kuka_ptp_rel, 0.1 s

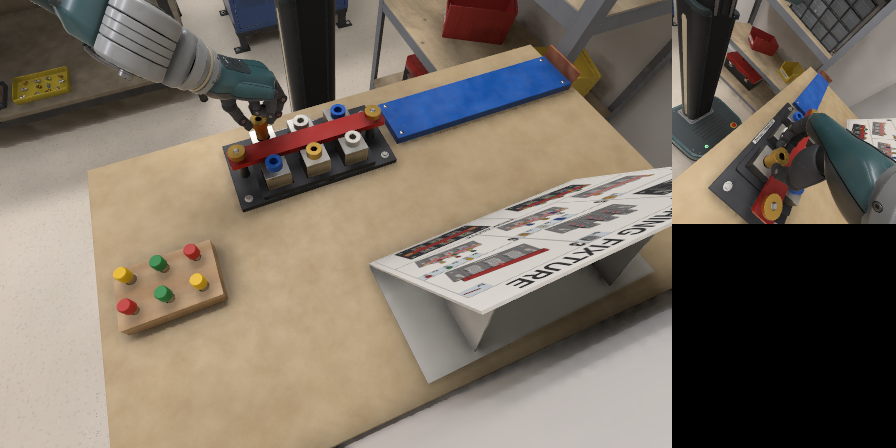R joints 63 89 -74 127 119 -67 -74, 314 -225 948, 1 2 -100, -21 98 2, 21, tips 16 30 124, 23 66 125, 6 66 125, -10 43 56, -22 42 51. Torso joints 699. Base. Camera 757 -259 1386, -43 17 -89, 37 93 0

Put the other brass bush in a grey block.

PTP_REL {A1 -0.13, A2 -0.09, A3 -0.10, A4 -0.11, A5 0.08, A6 0.04, A7 -0.35}
GRIP(5.9)
SET_thumb({thumb_x -0.9, thumb_y -0.7, thumb_z 0.1})
SET_middle({middle_x 0.2, middle_y -1.0, middle_z -0.3})
